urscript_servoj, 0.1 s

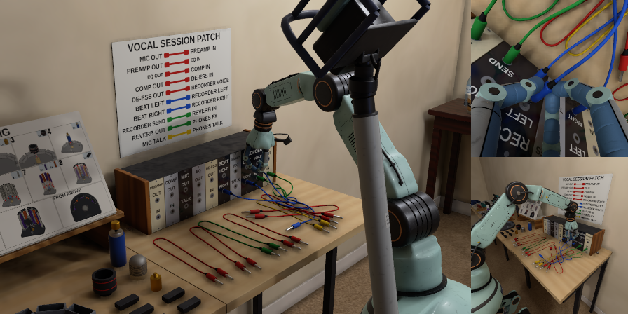R joints 15 26 74 6 59 -119, 582 -141 109, 16 -1 -99, -21 98 -4, 7, tips 0 -16 146, 7 7 144, -4 7 142. Torso joints 131. Base. Camera -597 1187 782, 65 -68 -33, -72 -69 0
servoj([0.2582, 0.4567, 1.2947, 0.0996, 1.0338, -2.0836])
rq_move(243)
set_thumb([0.000, -0.016, 0.146])
set_index([0.007, 0.007, 0.144])
set_middle([-0.004, 0.007, 0.142])
set_torso([0.131])
set_base([0.000, 0.000, 0.0000])

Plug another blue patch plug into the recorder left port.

servoj([0.2625, 0.4286, 1.3505, 0.1196, 0.9589, -2.1007])
rq_move(247)
set_thumb([0.000, 0.004, 0.134])
set_index([-0.011, -0.007, 0.129])
set_middle([0.011, -0.007, 0.129])
set_base([0.000, 0.000, 0.0003])
